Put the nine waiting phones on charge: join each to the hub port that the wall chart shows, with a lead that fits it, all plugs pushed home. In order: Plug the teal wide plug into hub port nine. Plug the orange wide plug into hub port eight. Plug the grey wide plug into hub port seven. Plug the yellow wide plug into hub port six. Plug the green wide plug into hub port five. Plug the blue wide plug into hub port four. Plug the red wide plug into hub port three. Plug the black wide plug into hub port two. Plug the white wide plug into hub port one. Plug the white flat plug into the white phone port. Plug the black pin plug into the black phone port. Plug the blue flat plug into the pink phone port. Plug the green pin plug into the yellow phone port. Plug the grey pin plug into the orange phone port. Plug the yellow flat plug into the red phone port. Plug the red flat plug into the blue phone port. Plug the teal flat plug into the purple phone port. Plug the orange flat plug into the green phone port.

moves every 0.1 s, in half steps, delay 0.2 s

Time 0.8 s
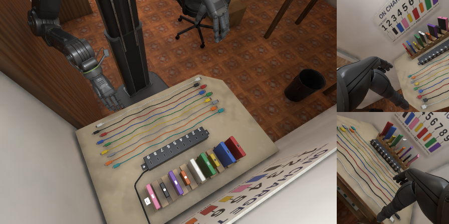C564 R445653340500600500561500420081t513490603i518589604m503590605r489590602l476588586e377624409 L530600370500600500440500580081t513510603i518411604m503410605r489410602l476412586e563526441

hold
R499496504 L499498502
L492498502500504500500
L481502497499510502500e502514493
L463506494499518502500e507526488
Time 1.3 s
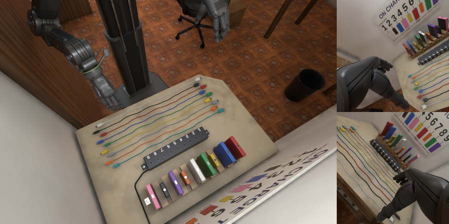C564 R445653340500600500561500420081t513490603i518589604m503590605r489590602l476588586e377623409 L530599370500600500440500580081t513510603i518411604m503410605r489410602l476412586e563526441

L443510489497526505500e509542479
L423512486495534505500e508556471
L406510483492540508500e509572466
L393504480487546512500e509588464
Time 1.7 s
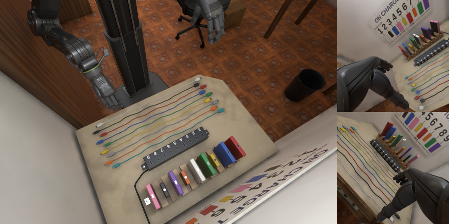C564 R445653340500600500561500420081t513490603i518589604m503590605r489590602l476588586e377623409 L524600369499600500447499585081t513510603i518411604m503410605r489410602l476412586e563529439

L383494481482550516500e509606466
L378482480476550519500e505622467
L381468481469548521500e501634473
L393450480461544525500e490646480
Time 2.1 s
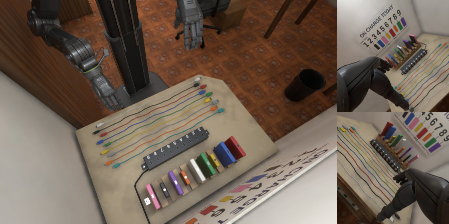C564 R444653340500600500561500420081t513490603i518589604m503590605r489590602l476588586e377623409 L507601365493600495470502595081t513510603i518411604m503410605r489410602l476412586e564542433

L413434479456536527500e485658492
L445422476452524528500e476668505
L484418473447510527500e466676520
L531420471447494525500e453678534
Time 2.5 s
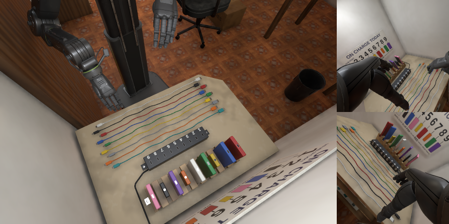C564 R444653340500600500561500420081t513490603i518589604m503590605r489590602l476588586e377623409 L488594361477595480494519598081t513510603i518411604m503410605r489410602l476412586e564565428

L580434474450478522500e441676550
L628460481457460518500e430672567
L671494494468446513500e417662583
L706534515481434507500e407648597
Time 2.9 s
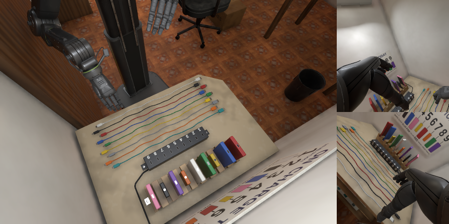C564 R444653340500600500561500420081t513490603i518589604m503590605r489590602l476588586e377623409 L489580355463582455491545589081t513510603i518411604m503410605r489410602l476412586e557593432

L728576544494424500500e399632607
L738616579511418495500e394614617
L734646615526418491500e391594622
L717668653540420487500e389574622
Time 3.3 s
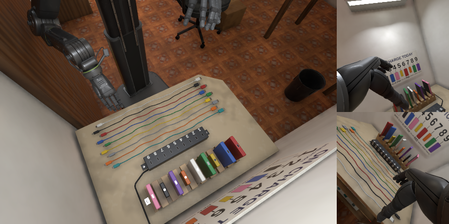C564 R444653340500600500561500420081t513490603i518589604m503590605r489590602l476588586e377623409 L520582354477572434461555574081t513510603i518411604m503410605r489410602l476412586e543619448

L693676687551422484500e389556622
L664674714560428483500e394538619
L631660731565436486500e400522611
L599640736567444487500e408510602
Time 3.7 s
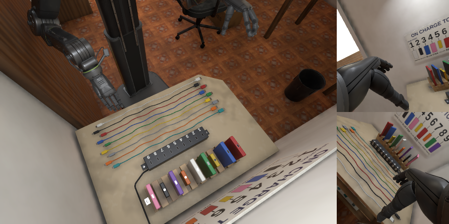C564 R445653340500600500561500420081t513490603i518589604m503590605r489590602l476588586e377623409 L559608376510583445433546558081t513510603i518411604m503410605r489410602l476412586e526633469

L573616731568452489500e418500592
L550590715564458490500e428492578
L532566688556466493500e440488567
L519546657546474495500e452488553
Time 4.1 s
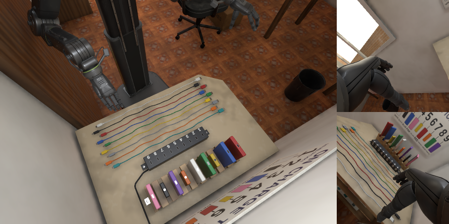C564 R445653340500600500561500420081t513490603i518589604m503590605r489590602l476588586e377623409 L580634416529595485418532548081t513510603i518411604m503410605r489410602l476412586e510635488

L511530620536482496500e465490537
L506518579524488497500e477492523
R500500500 L501508541514492498500
L500502516
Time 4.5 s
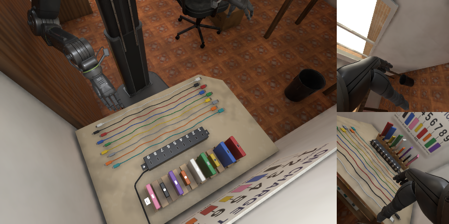C564 R445653340500600500561500420081t513490603i518589604m503590605r489590602l476588586e377623409 L584643445532593516412523542081t513510603i518411604m503410605r489410602l476412586e501633498

hold
hold
hold
hold
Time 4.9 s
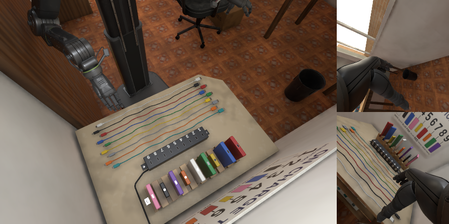C564 R445653340500600500561500420081t513490603i518589604m503590605r489590602l476588586e377623409 L585644450532592523411521540081t513510603i518411604m503410605r489410602l476412586e500633500

Lm500503500
Li498500500m500520498r500513501l500504502
Li496500500m501543484r500537494l502524506
Li496500500m502546463r502552471l505549493
Li497500500m501529463r502540455l506549469
Lm501510477r502518462l504528462
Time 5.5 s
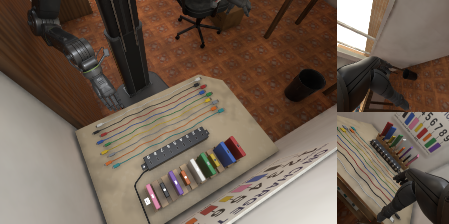C564 R445653340500600500561500420081t513490603i518589604m503590605r489590602l476588586e377623409 L585644450532592523411521540076t513510603i516411604m504433602r489427603l477420589e500633499

Ll501506472
Lm500501496
R501498502 Lr500500498
R511488509497498497500 Ll500500498
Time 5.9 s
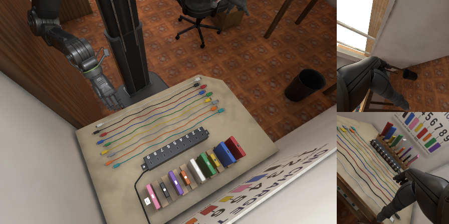C564 R445653340500600500561500420081t513490603i518589604m503590605r489590602l476588586e377623409 L585644450532592523411521540061t513511603i513411604m505463566r491466557l482468555e500633499

R526478518493494491500
R551480535490492488500
R576490549487490485500
R596504560486488485500
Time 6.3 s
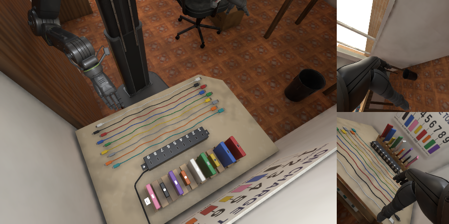C564 R446652341501600498561498421081t513490603i518589604m503590605r489590602l476588586e377624409 L585644450532592523411521540061t513511603i513411604m505463563r491466556l482467550e500633499

R606514568485488483500
R611520571487488485500
R611522571489488484500
R611518571490488486500e555520532
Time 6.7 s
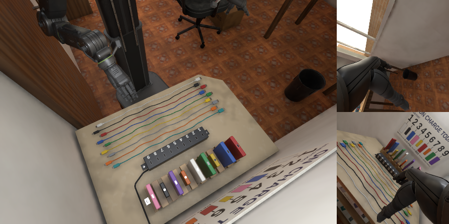C564 R461651350510599491566487426081t513490603i518589604m503590605r489590602l476588586e384628416 L585644450532592523411521540061t513511603i513411604m505463563r491466555l482467550e500633499

R610516573492486488500e544516510
R610512573495484489500e539514489
R608508574499484490500e538514473
R608502574501482489500e544516463
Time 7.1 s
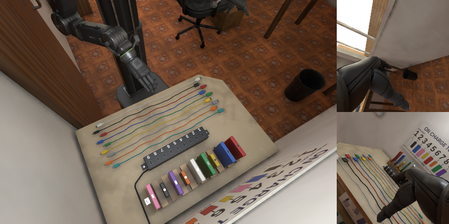C564 R480655361518597485569477432081t513490603i518589604m503590605r489590602l476588586e394631422 L585644450532592523411521540061t513511603i513411604m505463563r491466555l482467550e500633499

R608498576502480491500e548516447
R606494576504478493500e556514439
R606490576507478494500e563510428
R602488569509478493500e569506419
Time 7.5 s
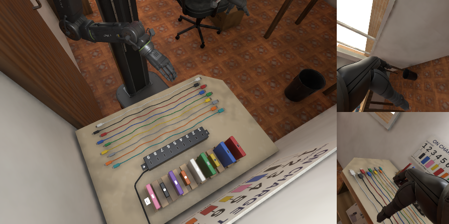C564 R499655374525596487574473439081t513490603i518589604m503590605r489590602l476588586e401634417 L585644450532592523411521540061t513511603i513411604m505463563r491466555l482467550e500633499

R598488562509478495500e575500411
R587490544510480497500e574496421
R576492528510482499500e569494443
R551494513e549494468
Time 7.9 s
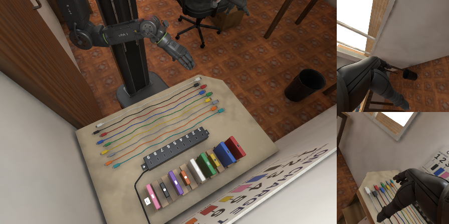C564 R518654386529595493580472448081t513490603i518589604m503590605r489590602l476588586e413636405 L585644450532592523411521540061t513511603i513411604m505463563r491466555l482467550e500633499

hold
R506498500502498499500
hold
hold
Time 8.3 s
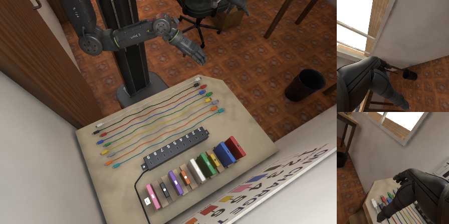C564 R529653390529596499584474453081t513490603i518589604m503590605r489590602l476588586e422635398 L585644450532592523411521540061t513511603i513411604m505463563r491466555l482467550e500633499

hold
hold
hold
R494500502
hold
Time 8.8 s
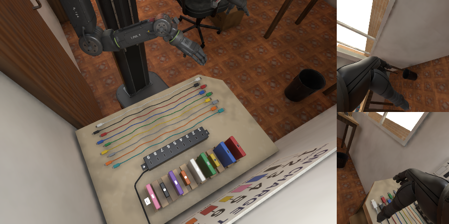C564 R529653389530595500584474453081t513490603i518589604m503590605r489590602l476588586e423635397 L585644450532592523411521540061t513511603i513411604m505463563r491466555l482467550e500633499

hold
hold
R498498501
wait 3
Ri499500500m500489500r500496501
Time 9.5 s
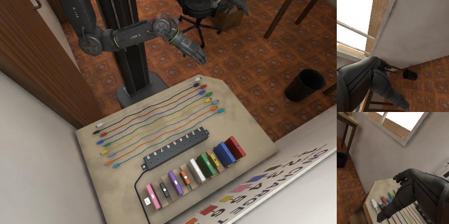C564 R528653389530596500584474453081t513490603i518589604m503590605r489590602l476588586e422635397 L585644450532592523411521540061t513511603i513411604m505463563r491466555l482467550e500633499

Ri497500500m500467492r500476499l501487505
Ri496500500m501453473r501449481l504461502
Ri496500500m502461461r502451459l506447481
Rm502481467r503472456l505461461
Rl503484465
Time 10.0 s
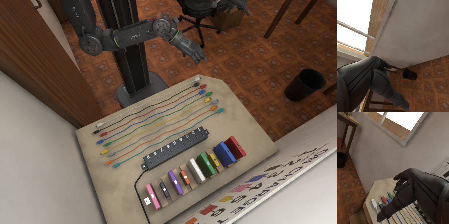C564 R528653389530595500584474453066t513490603i514589604m504547588r489549593l478560591e422635397 L585644450532592523411521540061t513511603i513411604m505463563r491466555l482467550e500633499

Rm500499494l501499483
hold
Rl501500498 B500500498
B500498492
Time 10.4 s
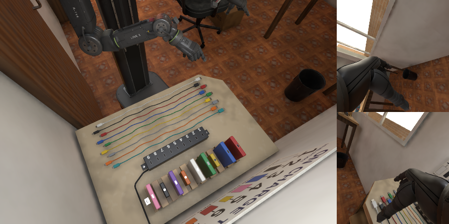C564 R528653389530596500584474453060t513489603i513588604m505537563r491534556l482532553e422635397 L585644450532592523411521540061t513511603i513411604m505463563r491466555l482467550e500633499

B500496481
Rl500500499 B499494470
B498493458
B498491448
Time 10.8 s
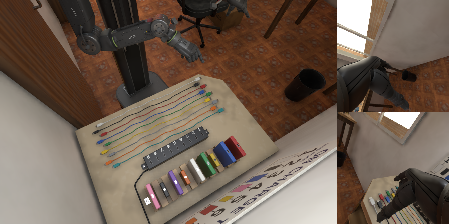C564 R525653386529596499583474450060t513489603i513588604m505536563r491533556l483532551e420635397 L584645445533592522412521543061t513511603i513411604m505463563r491466555l482467550e500633498

Rl500501499 B498489439
B498487432
B498486426
B498485422
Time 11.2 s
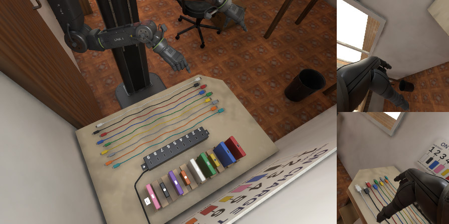C564 R509653374529596494574474438060t513489603i513588604m505536563r491533556l482533550e408635401 L576644423536592517420521556061t513511603i513411604m505463563r491466555l482467550e502633489

B497485419
B497484418
B497485418
B497485420
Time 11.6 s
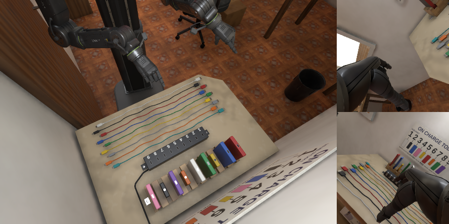C564 R483653360527596488558474423060t513489603i513588604m505536563r491533556l482533550e391635409 L559644392539592508435521573061t513511603i513411604m505463563r491466555l482467550e502633474

B497486424
B498487431
B498489438
B498490446
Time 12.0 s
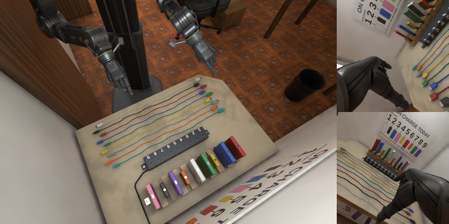C564 R454653353524595482539474412060t513489603i513588604m505536563r491533556l482533550e376635422 L536644367540592499453521586061t513511603i513411604m505463563r491466555l482467550e498633460

B499491456
B500493467
B500496478
B499498489
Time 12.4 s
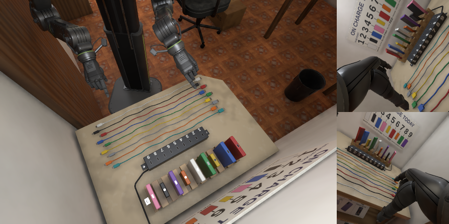C564 R435652352521595479526474407060t513489603i513588604m505536563r491533556l482533550e367635432 L518644354539592493466521592061t513511603i513411604m505463563r491466555l482467550e494633450

hold
hold
hold
hold
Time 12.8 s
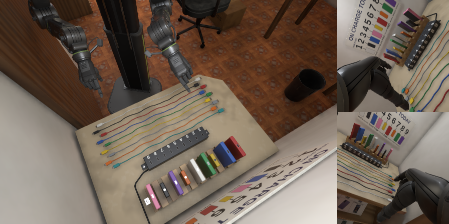C564 R431653352520595478523474406060t513489603i513588604m505536563r491533556l482533550e365635435 L514644352539592492469521593061t513511603i513411604m505463563r491466555l482467550e492633448

hold
L513510496503498495500t500496501i500504501
L535526492507494490500t500490501i500509501
L560544483510490485500t500489501i500512501
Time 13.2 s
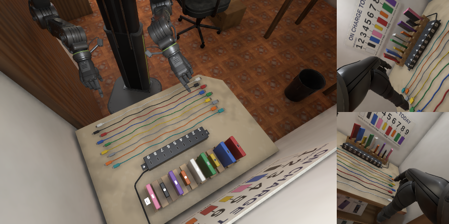C564 R431653352520596478523474406060t513489603i513588604m505536563r491533556l482533550e365635435 L514644352539592492469521593061t513511603i513411604m505463563r491466555l482467550e492633448

L577556478512490484500t500487500i500513500e537498469
L590564473514490482500t500488500i500513500e546496462
L598570473516488483500t500488500i500513500e548494455
L600572470518488483500t500487500i500512500
